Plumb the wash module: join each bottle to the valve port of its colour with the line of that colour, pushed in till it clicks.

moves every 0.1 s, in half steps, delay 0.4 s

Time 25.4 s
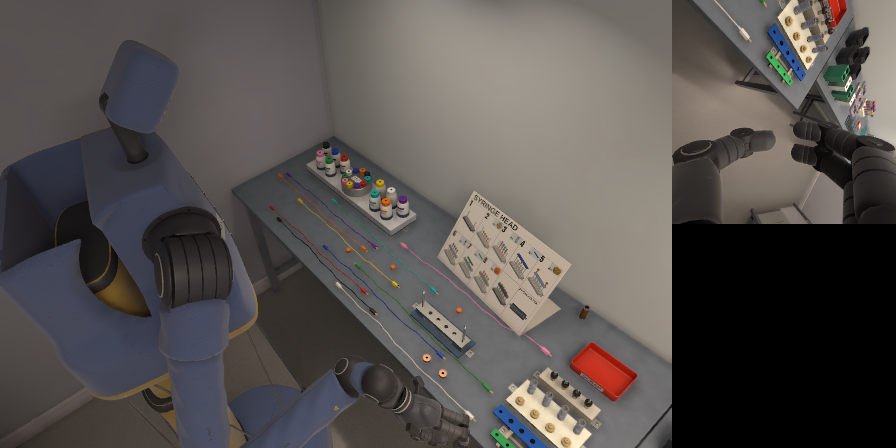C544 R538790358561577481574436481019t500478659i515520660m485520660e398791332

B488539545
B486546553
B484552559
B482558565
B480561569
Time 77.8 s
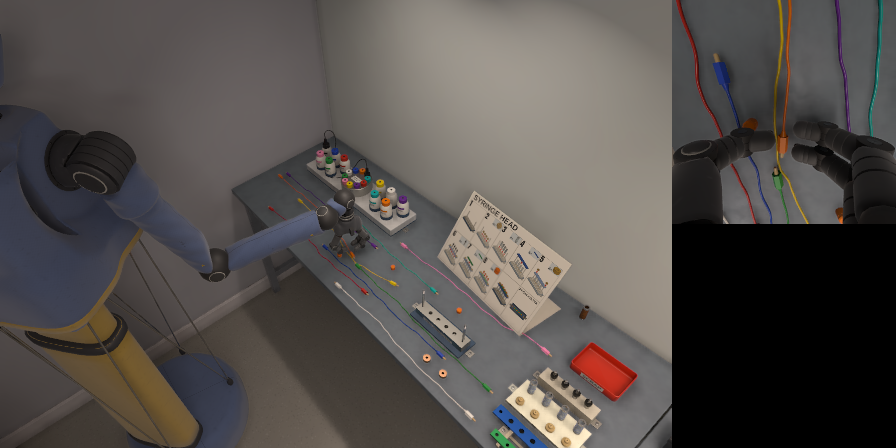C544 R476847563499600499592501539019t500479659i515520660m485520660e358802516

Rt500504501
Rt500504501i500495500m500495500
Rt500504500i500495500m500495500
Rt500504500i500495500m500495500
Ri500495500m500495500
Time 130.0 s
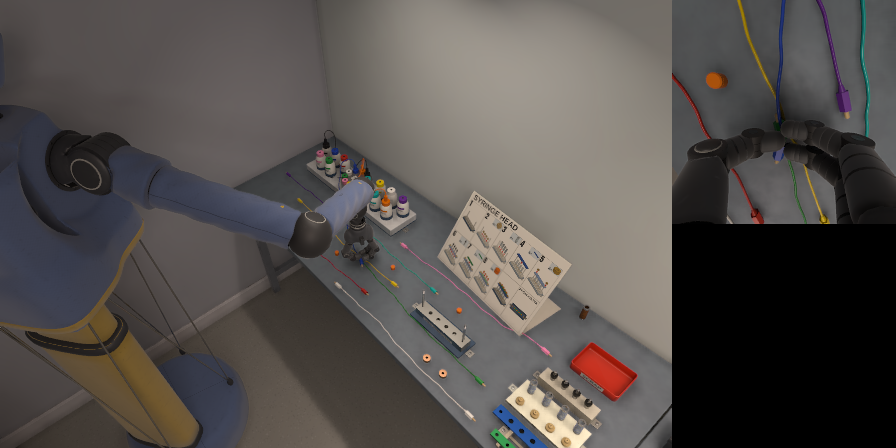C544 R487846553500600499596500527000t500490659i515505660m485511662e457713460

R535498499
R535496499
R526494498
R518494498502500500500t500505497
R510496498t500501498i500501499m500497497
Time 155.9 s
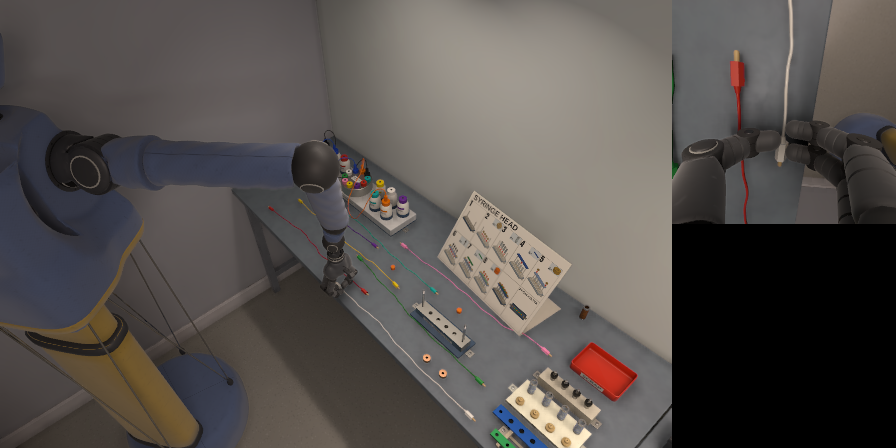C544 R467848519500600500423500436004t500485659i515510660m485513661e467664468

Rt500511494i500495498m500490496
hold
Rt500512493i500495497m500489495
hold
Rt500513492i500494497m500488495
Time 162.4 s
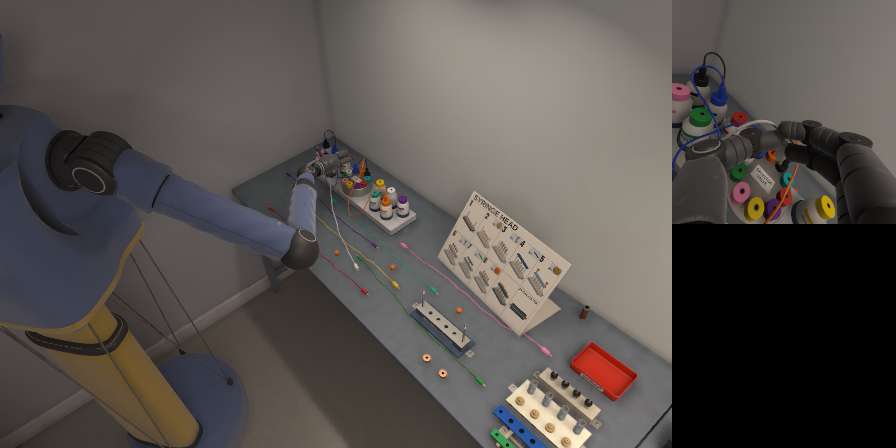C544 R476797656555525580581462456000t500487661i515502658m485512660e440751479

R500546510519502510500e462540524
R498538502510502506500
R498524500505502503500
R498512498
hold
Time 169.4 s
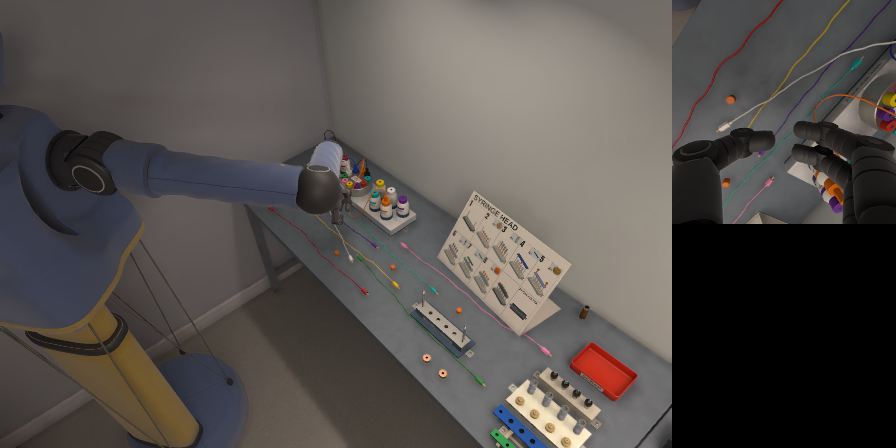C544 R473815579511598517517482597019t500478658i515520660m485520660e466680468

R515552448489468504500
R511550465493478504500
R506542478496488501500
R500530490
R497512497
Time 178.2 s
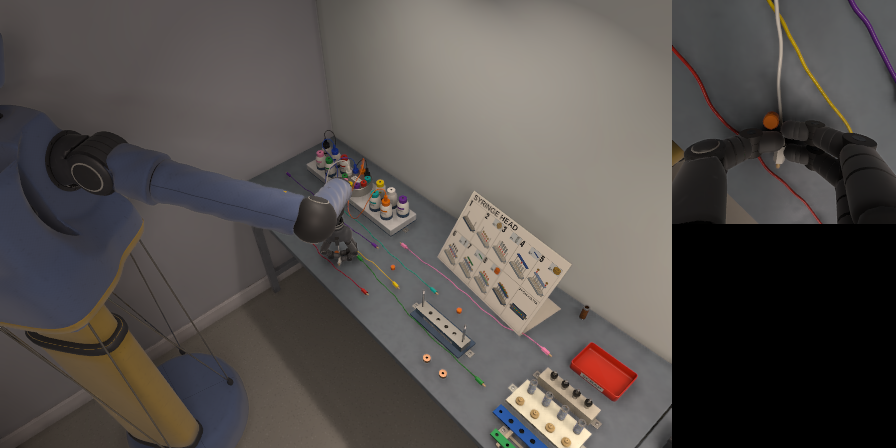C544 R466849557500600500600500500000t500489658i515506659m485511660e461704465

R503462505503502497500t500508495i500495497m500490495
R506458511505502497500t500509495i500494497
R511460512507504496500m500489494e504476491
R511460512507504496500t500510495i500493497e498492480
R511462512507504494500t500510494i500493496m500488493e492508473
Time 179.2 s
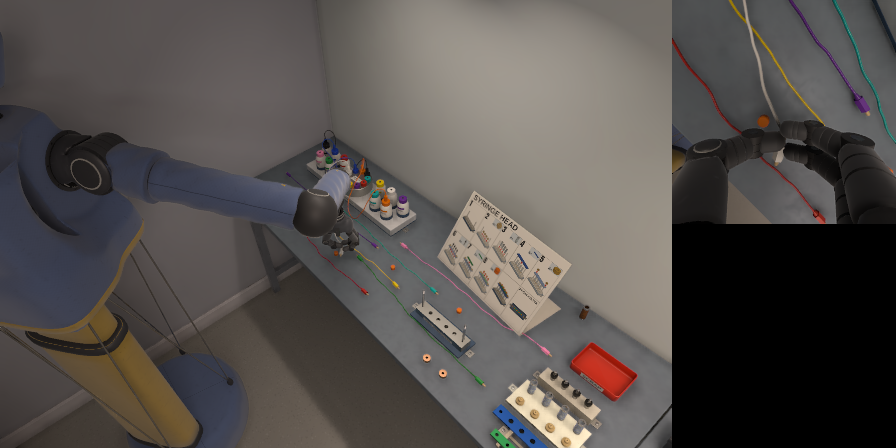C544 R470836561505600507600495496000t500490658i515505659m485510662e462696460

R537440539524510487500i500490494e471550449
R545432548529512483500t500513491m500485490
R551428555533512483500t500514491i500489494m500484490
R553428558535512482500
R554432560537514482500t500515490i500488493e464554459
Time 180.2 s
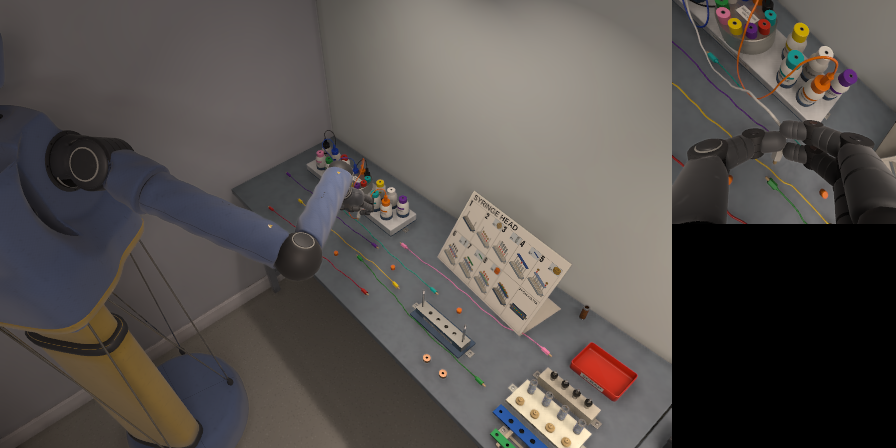C544 R493805585531584545594480472000t500491658i515504659m485509662e449714438

R551464565549508481500t500517488i500486491m500482488e454592514
R548476561549508481500t500518488e451602529
R545492558550508483500t500518487i500485490m500482487e446610544
R540512553548506486500i500484490m500482487e445612559
R530536545542502487500t500519486m500481487e445608567
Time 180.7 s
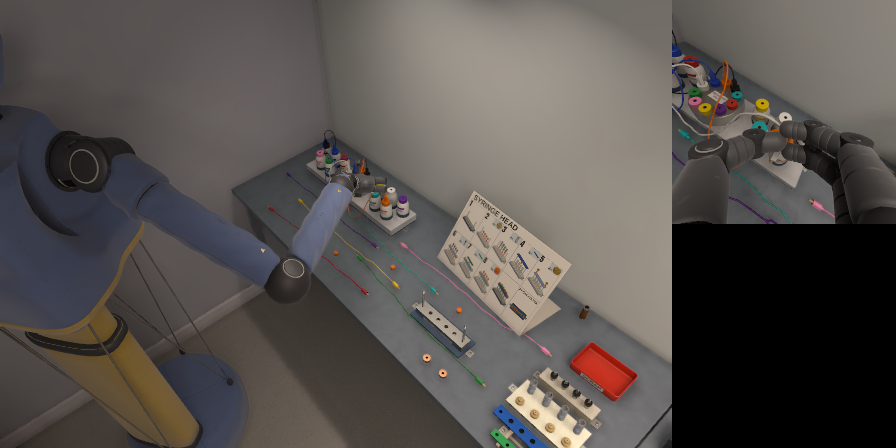C544 R509791603547555569587482454000t500492658i515504659m485508662e439734437

R517552533530502489500m500481486e450588564
R504556520519502494500i500483489m500480486e460564554
R496548511511500496500t500520485e475540538
R495534503i500483489m500480486e485524526
R496518501m500483488
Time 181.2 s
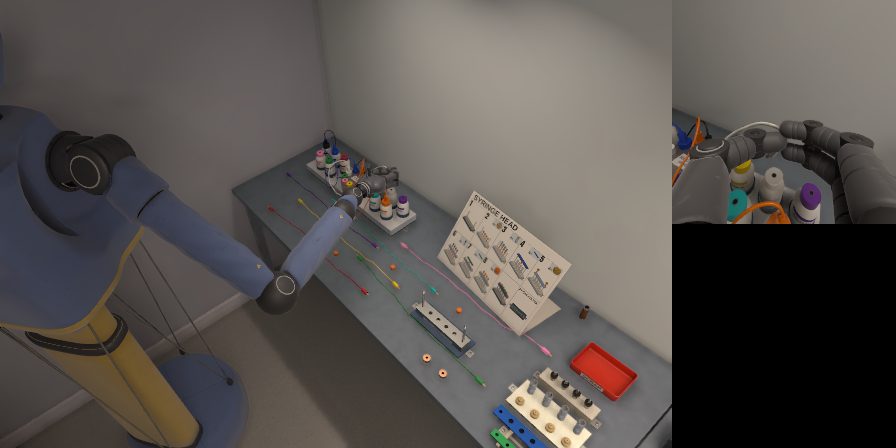C544 R522796617556517581583493444000t500492658i515504659m485507662e426759450

Rt500516488i500488493m500485490
hold
R496496501t500517488i500488493m500484490
Rt500496502i500509503m500504501
Ri500509503
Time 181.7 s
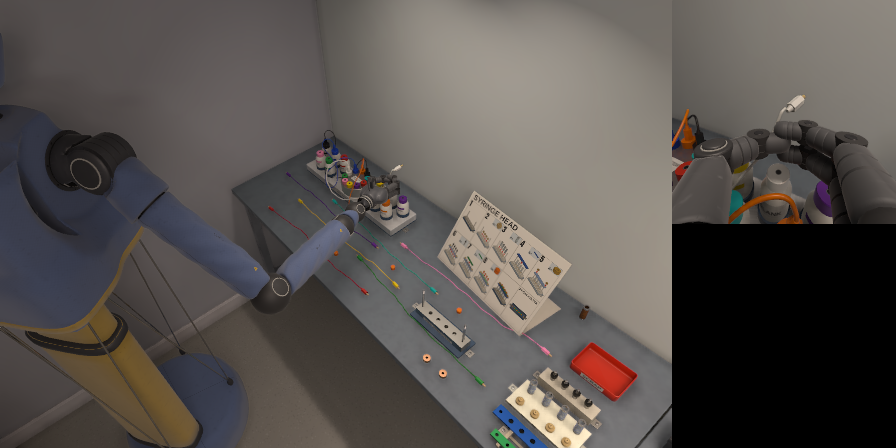C544 R522804618556512582583494444000t500496656i515498656m485502659e422765455

hold
Rt500496502i500507503
R492494491t500492502i500510503m500504501
R488492484t500484502i500519503m500512501
R479488470t500477502i500521503m500518501
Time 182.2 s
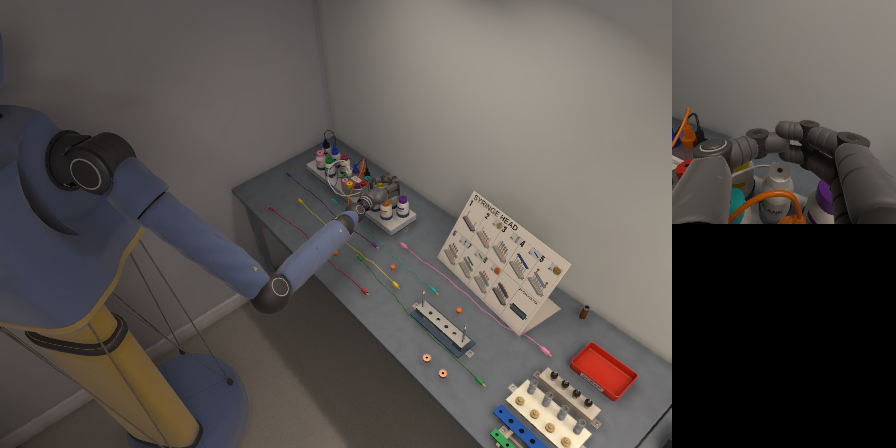C544 R522805619556512582583494444000t500495657i515501657m485506660e422765455

R470486457i500519501m500516500
R460484447e486488446
R459482443i500506500m500504500e485484442
R459484443i500501500e483486442
R459486441e479488441
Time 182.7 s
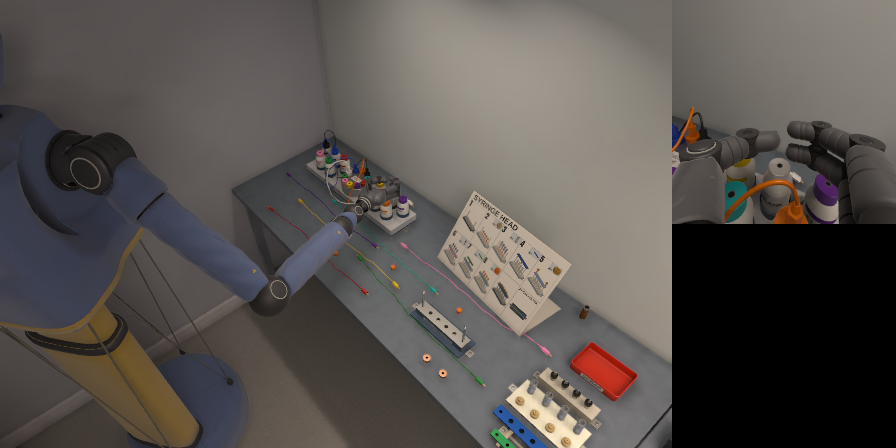C544 R519803614556512582583494444020t500477659i515519660m485519660e420764448

R459486443t500501500e478486443
R459484441i500499500e475484442
R457486442t500501500e474484444
R457486442e472484445
R459486443e472484447
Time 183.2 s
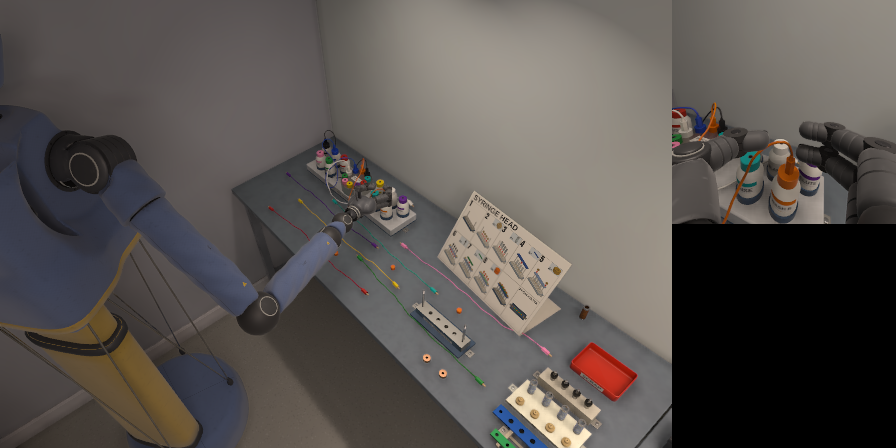C544 R508800599556513582583494444032t500472658i515526660m485526660e415760430

R459486443e470482447
R459490443e468482448
R460488445e469482449
R463490451e472482457
R471490459e476484464
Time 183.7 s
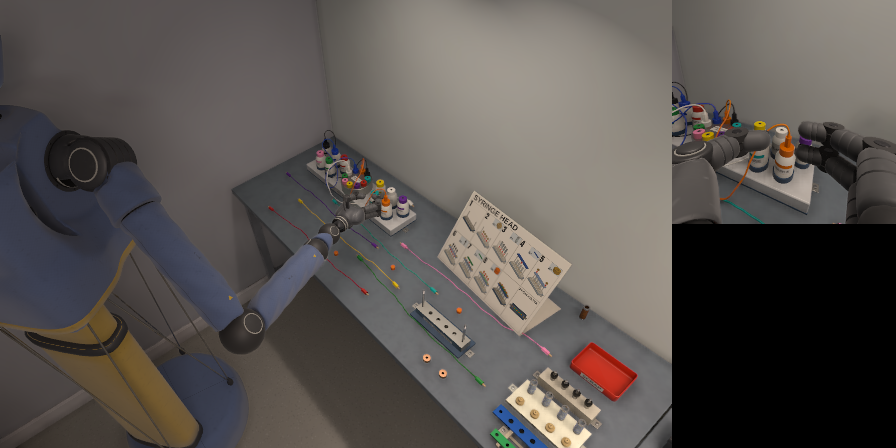C544 R497797583556513582583494444031t500473658i515526660m485526660e407754414

R479492470e482490475
R484494481e488494484
R490498490e494496493
hold
hold
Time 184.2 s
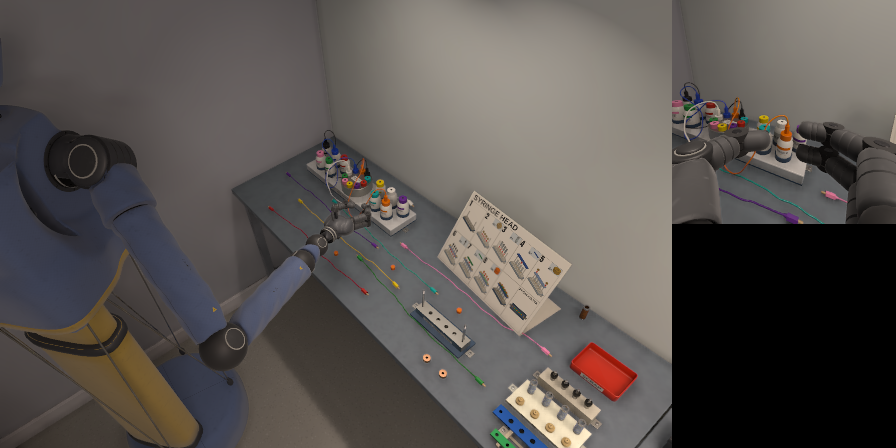C544 R488794570556512582583494444031t500473658i515526660m485526660e399749403

hold
hold
hold
hold
R498498502
hold
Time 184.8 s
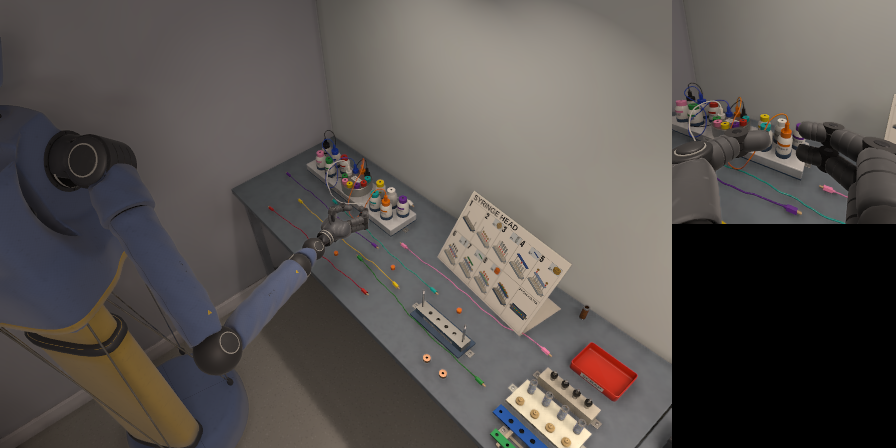C544 R487794568556512582583494444031t500473658i515526660m485526660e398749401

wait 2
R498476500t500505500i500495500m500495500
R500452500497502497500
R511426502490508492500e523470491
R524416499481516486500t500500499m500498499e532468497
R539438500470524476500t500506497i500494498m500494497e532490518
R551474497461532472500t500500499i500499500m500498500e525524542
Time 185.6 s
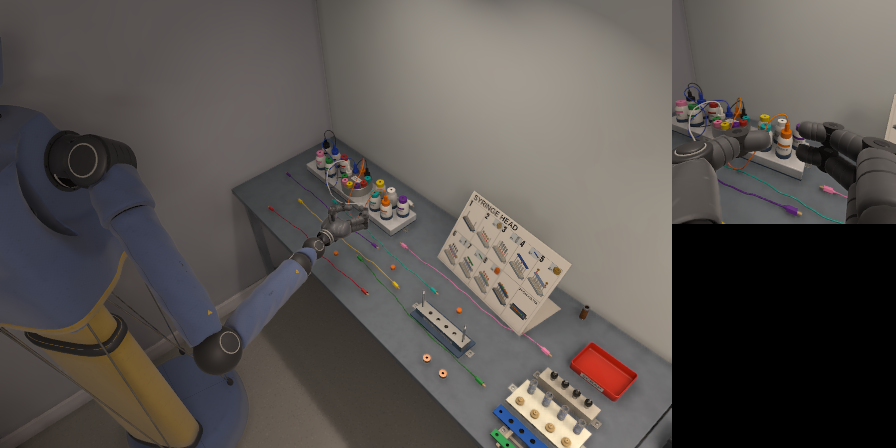C544 R487791568557512582582494444026t500475658i515523660m485523660e399747400

R556496494457538472500t500505498i500495498m500495498e519548561
R553510489454542477500t500498502i500502501m500502501e516562576
R545518482454544487500t500499502e517564586
R540524477453544498500e523562597
R527536474454542514500e532548600
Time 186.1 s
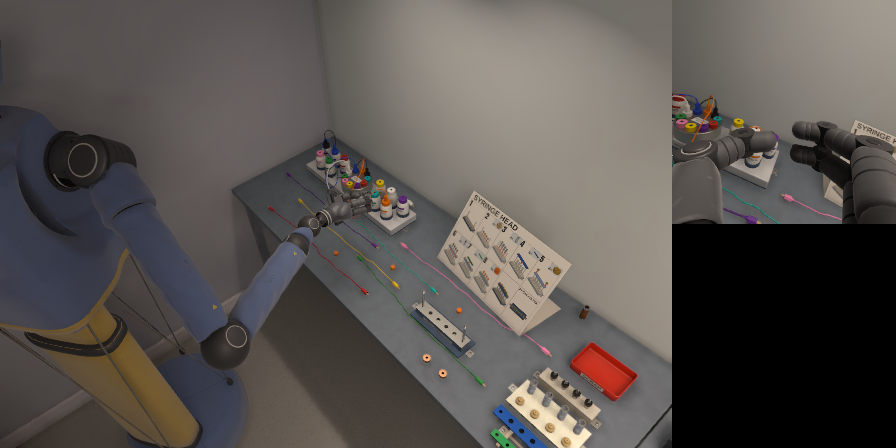C544 R497778567574519564566464434016t500479657i515518659m485518659e406748407

R517546474455540528500e548526598
R504550481457530540500e537522586
R494546489463520549500
R485534497470510549500
R480518502479502543500
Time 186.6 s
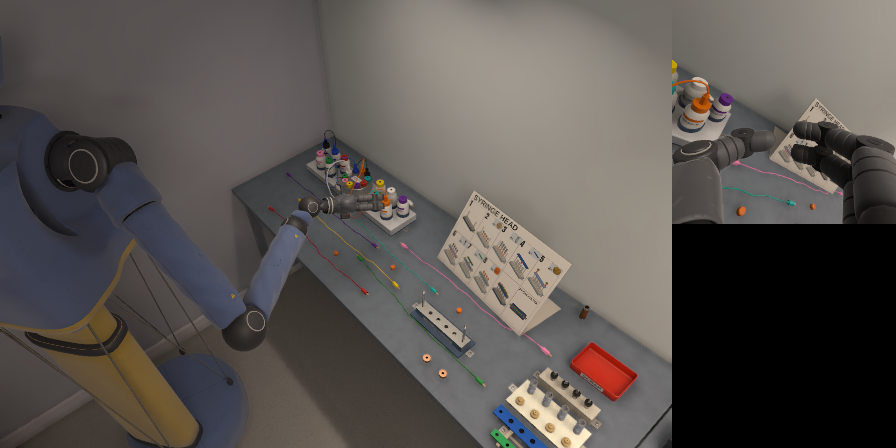C544 R508786559590537522542434437018t500479658i515520660m485519659e414760429

R477514507484498540500
R476512511486492540500
R473512518487486544500e420588642
R470518523487482544500e436568647
R467528528489476545500e450546646
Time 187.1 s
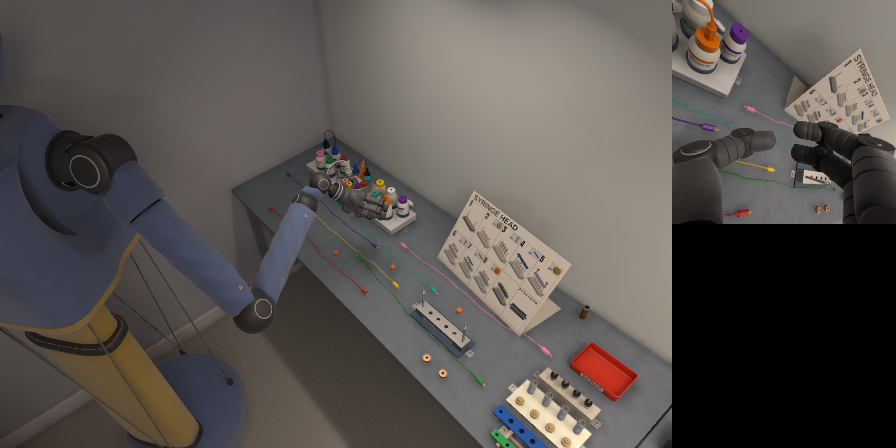C544 R506797558569572498562439451018t500479658i515520660m485519660e404778450

R464542530490470549500e458532646
R460562533492466547500
R462578531495466542500
R469588525499472535500
R478592519499478525500
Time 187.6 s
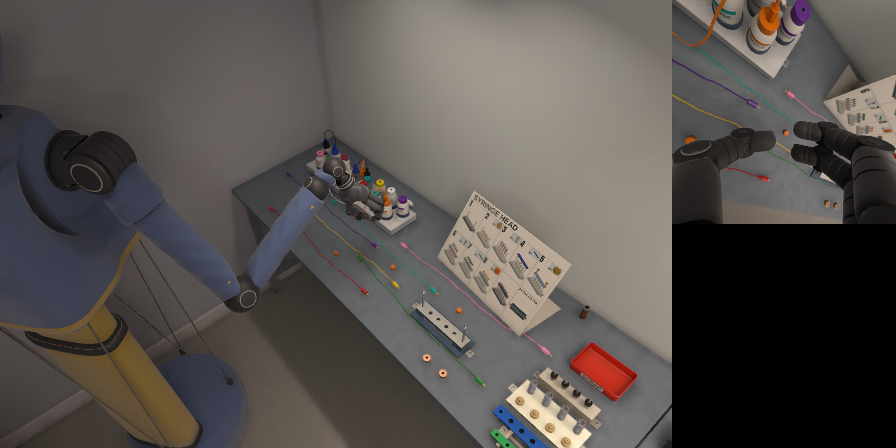C544 R497804564534594498590467471018t500479658i515520660m485519660e387795488

R486582509499486515500
R491566504501494506500
R494548501500498502500
R496532501
R498514498
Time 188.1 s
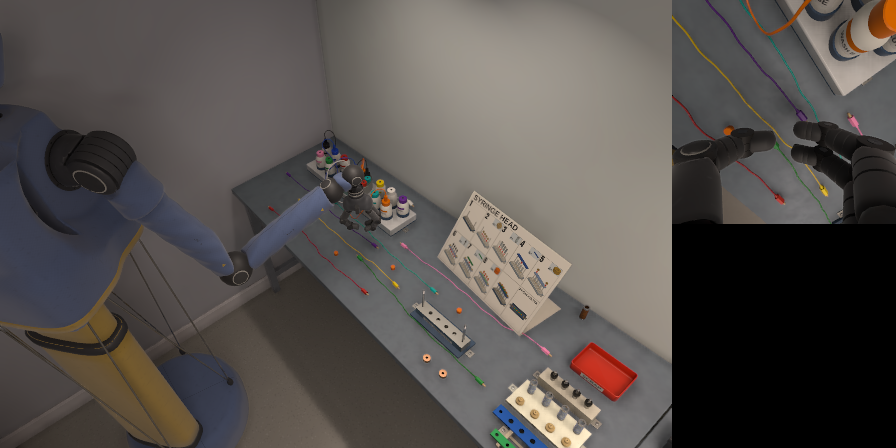C544 R488830571501600500600499498018t500479658i515520660m485519660e378797510

R498502498
hold
hold
hold
hold
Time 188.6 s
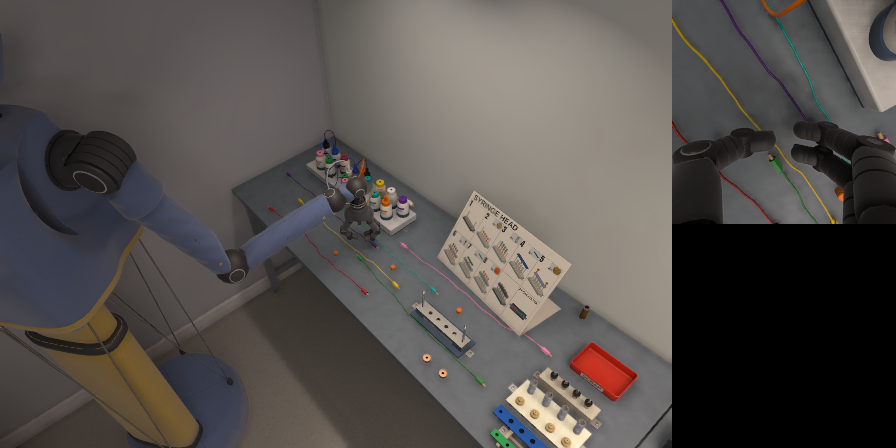C544 R488838572500600500600500499018t500479658i515520660m485519660e376798511

hold
R499496496
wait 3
R498484502
R497470507
R499452515
R498440519
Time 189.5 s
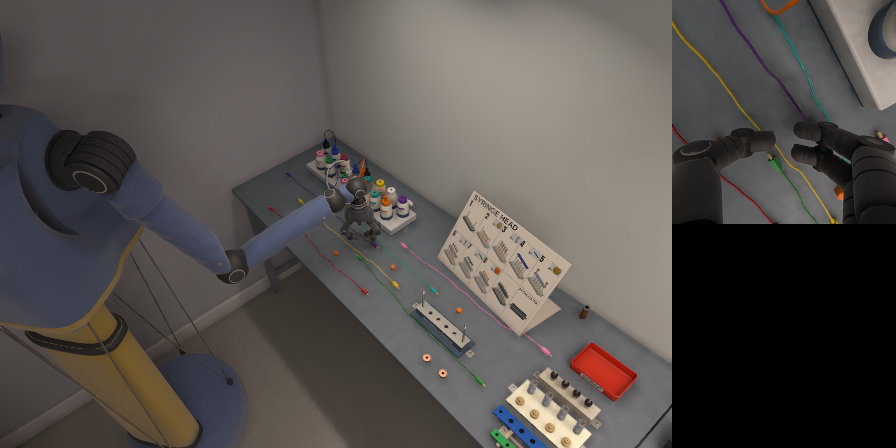C544 R488838571500600500600500499018t500479658i515520660m485519660e376798510

R498438519
R498444517
R499460513
R499474506
R498486502
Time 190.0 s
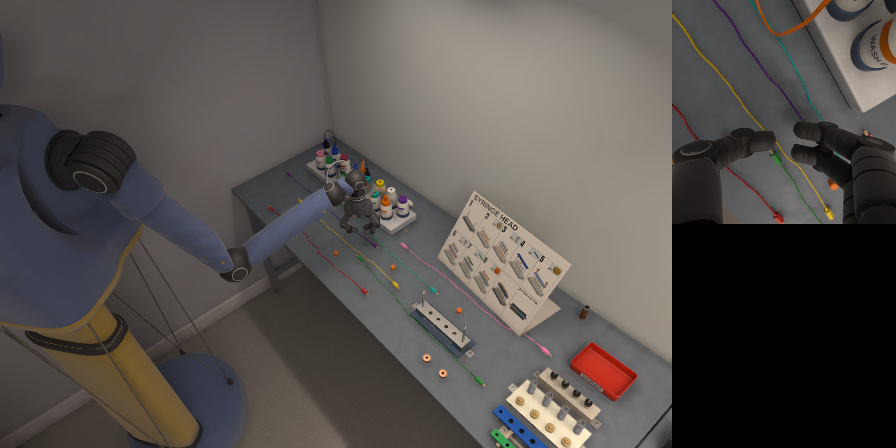C544 R488828575500600500600500499018t500479658i515520660m485519660e380796512

hold
hold
hold
hold
R497496497
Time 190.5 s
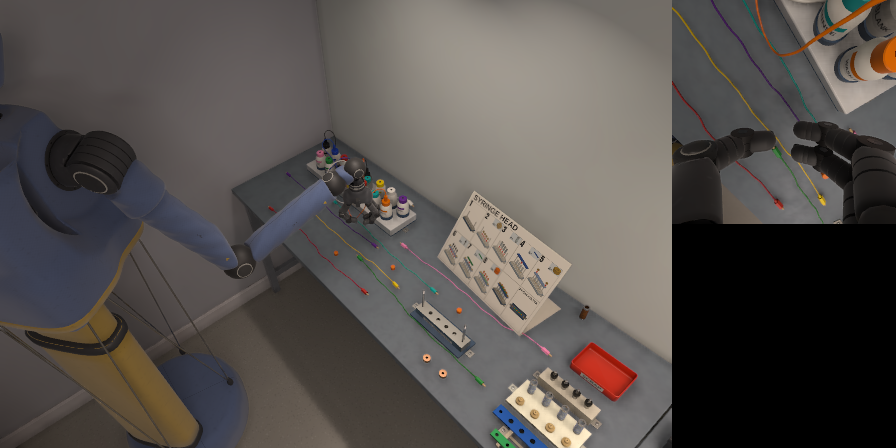C544 R488821578500600500600500499018t500479658i515520660m485519660e382795513

R492496493 B502498500
R488496492 B504497500
R486498491 B506495500
R483498485 B508494500
R480498482 B510492500
R476496483 B511491500
R474496483 B511491500
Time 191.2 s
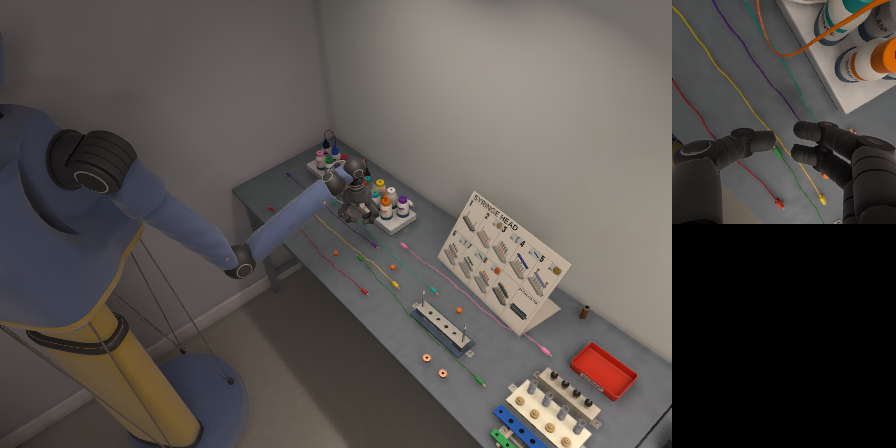C544 R488821578500600500600500499018t500479658i515520660m485519660e382796513

R473496481 B512491500
R475498479 B511491501
R475496481 B511491501
R478496484 B510492500
R481496486 B509493500
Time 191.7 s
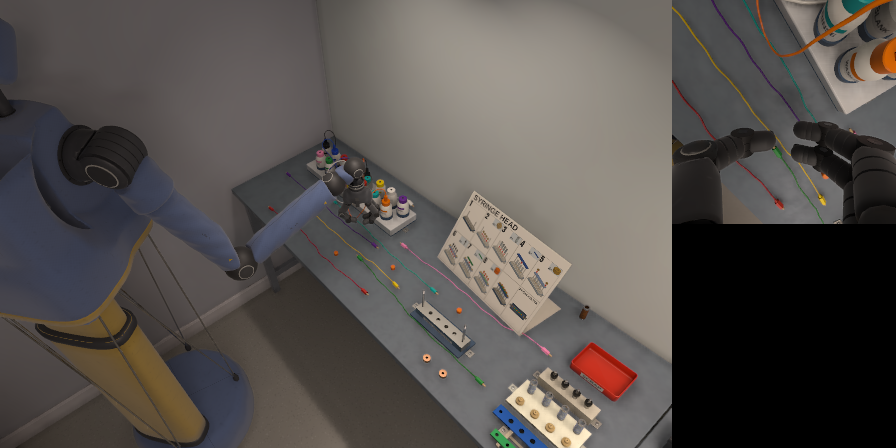C544 R488821578500600500600500499018t500479658i515520660m485519660e383798514

R483498489e485504505 B507494500
R486496491e483504516 B505496500
Re489502517 B503498500
R495496497
hold
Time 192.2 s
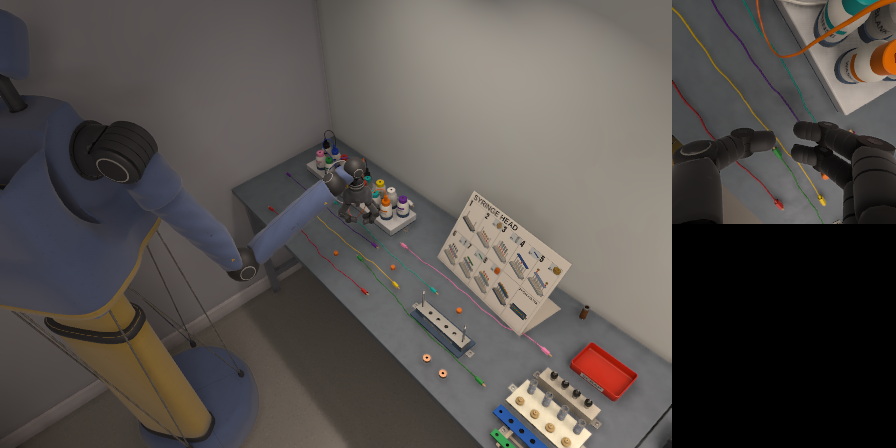C544 R488821578500600500600500499018t500479658i515520660m485519660e383800515

hold
hold
hold
R499496496502490500500
R500496492502478500500
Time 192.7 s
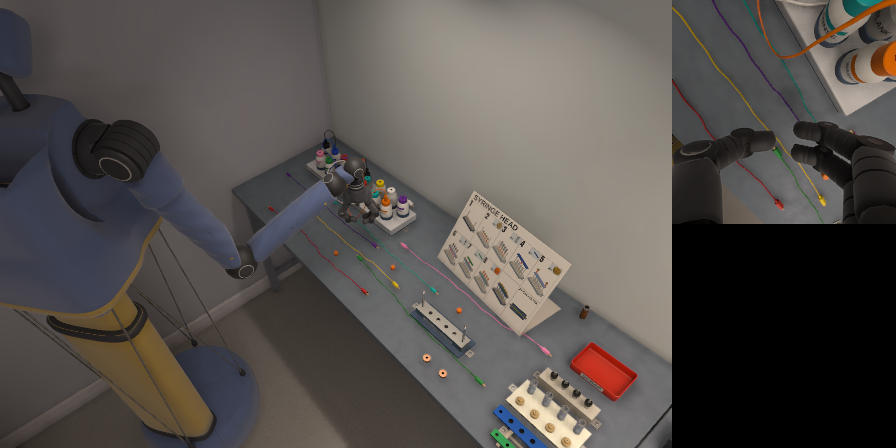C544 R488821578500600500600500499018t500479658i515520660m485519660e382801517

R501496487504468499500
R505494485503458497500
R511492485503452495500
R518492490503452495500
R530486498501452494500
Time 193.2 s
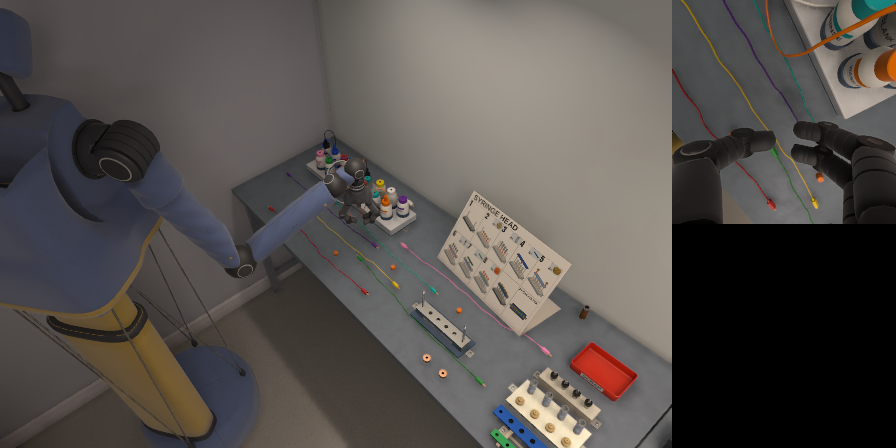C544 R488821577500600502599500514018t500479658i515520660m485519660e380801520

R547480508498454490500
R569472524494472489500
R585468541491492488500
R591468552493514485500
R588472557495532485500
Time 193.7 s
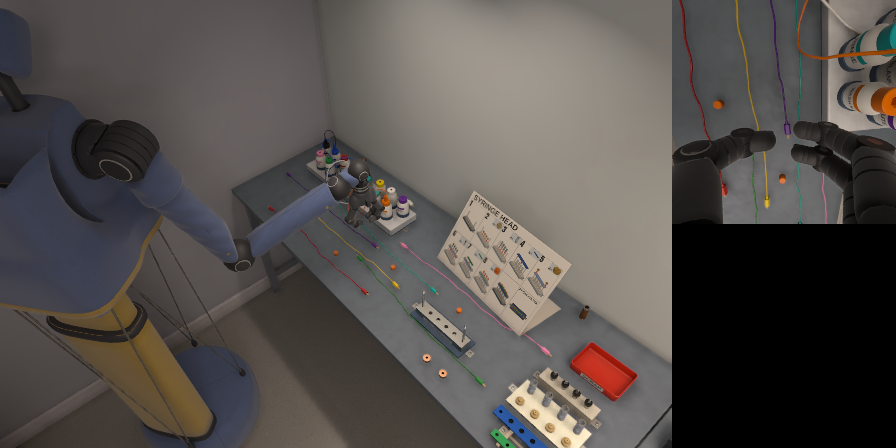C544 R496818576504600504583495556018t500479658i515520660m485519660e381799526

R575480555497542484500
R566484551501548484500
R557488547503550485500
R552492544505550485500
R548498541507548484500
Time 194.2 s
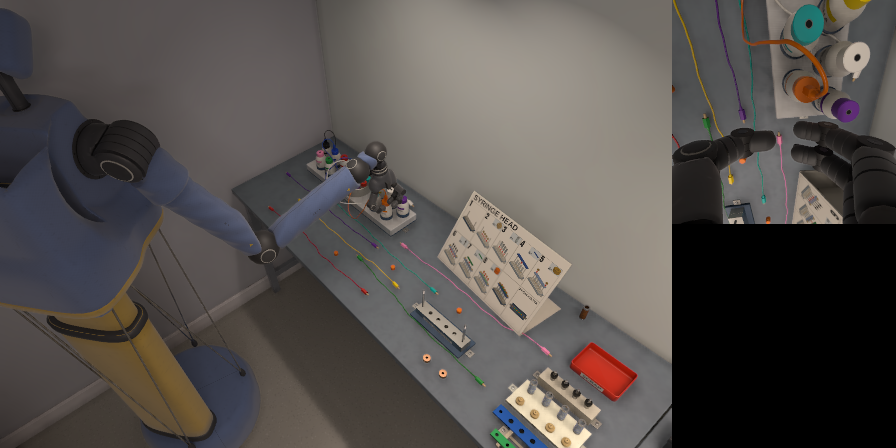C544 R520812590515599494589489543018t500479658i515520660m485519660e407789524

R543500540509548484500
R539502537511548485500
R536506533511548485500
R532510534511548485500
R530512533513548485500
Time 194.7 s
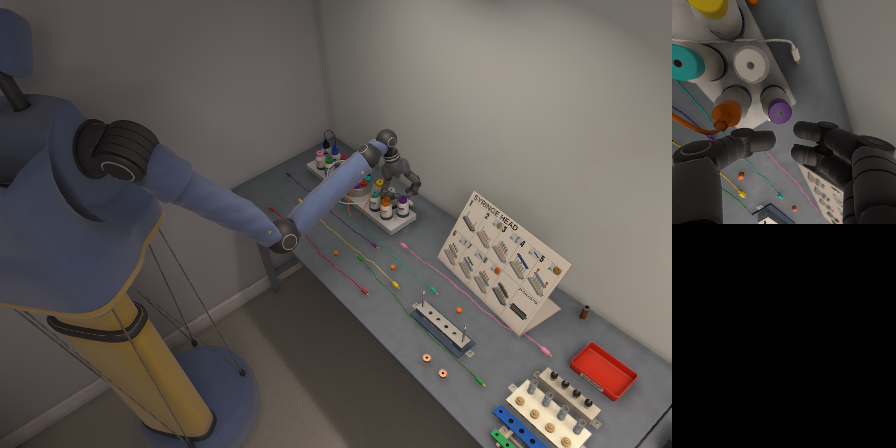C544 R535812602524596488597476500018t500479658i515520660m485519660e424778526

R525514531515548486500
R522518528518546488500
R518524527518544488500
R514528528518544490500
R506536527521544493500
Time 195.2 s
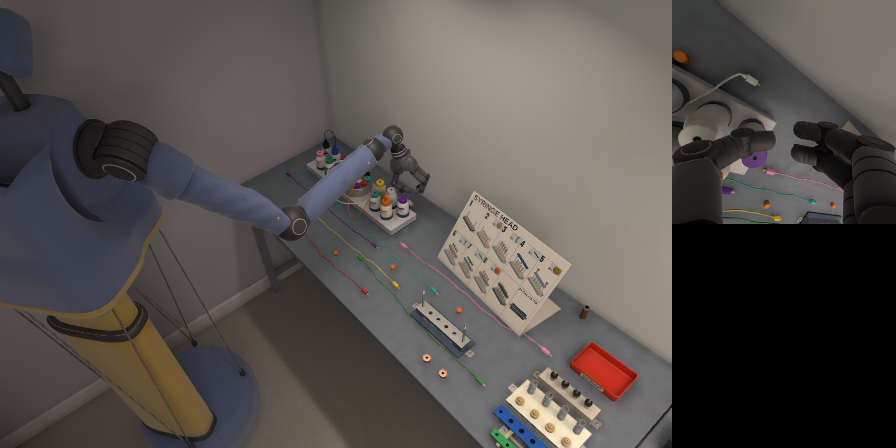C544 R545816611529595486583468455018t500479658i515520660m485519660e430771534

R497542525524542497500
R483550526527536502500
R471554525526528509500
R462546523523516513500
R461534519517504515500
